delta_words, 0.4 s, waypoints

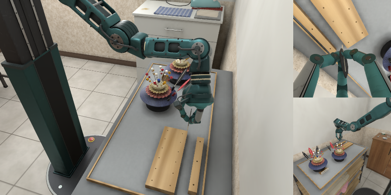R 149 533 534, -8 100 6, -12 -7 99, 0, tips 0 -6 151, 9 5 152, -4 2 151. Base. Camera 675, -1 63 78, 100 1 0

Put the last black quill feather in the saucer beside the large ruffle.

R left 21 up 21 away 109 tipaway 9 cw 21 tipleft 14t501507496i486492491m511496494 B500500500
